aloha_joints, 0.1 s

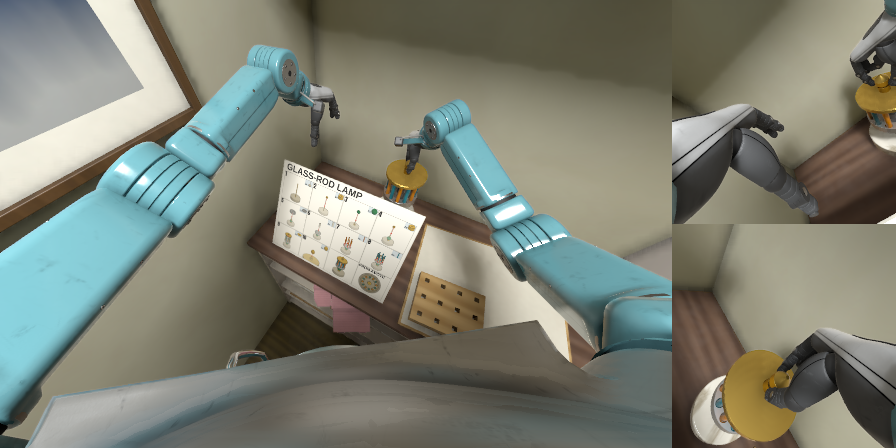R joints 44 26 -25 81 19 -80 32, 600 -303 249, -1 0 -100, 97 -25 -1, 14, tips 16 26 125, 16 65 126, 7 45 63. L joints 76 -7 -48 40 47 -57 0, 656 -57 355, 10 -11 -99, -80 58 -15, 96, tips 15 12 123, 21 -106 124, 4 -106 125. Torso joints 455. Base. Camera 99 -10 701, 57 -8 -82, -14 -99 0
[1.327, -0.128, -0.830, 0.692, 0.814, -0.994, -0.008, 1.00, 0.015, 0.012, 0.123, 0.021, -0.106, 0.124, 0.004, -0.106, 0.125, 0.766, 0.455, -0.433, 1.416, 0.325, -1.392, 0.553, 0.15, 0.016, 0.026, 0.125, 0.016, 0.065, 0.126, 0.007, 0.045, 0.063, 0.455, 0.000, 0.000, 0.000]

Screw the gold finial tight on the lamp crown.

[1.328, -0.128, -0.830, 0.691, 0.814, -0.994, -0.009, 1.00, 0.015, 0.012, 0.123, 0.021, -0.106, 0.124, 0.004, -0.106, 0.125, 0.772, 0.529, -0.426, 1.375, 0.607, -1.259, 0.165, 0.19, 0.016, 0.022, 0.125, 0.016, 0.068, 0.126, 0.007, 0.045, 0.063, 0.455, 0.000, 0.000, 0.000]
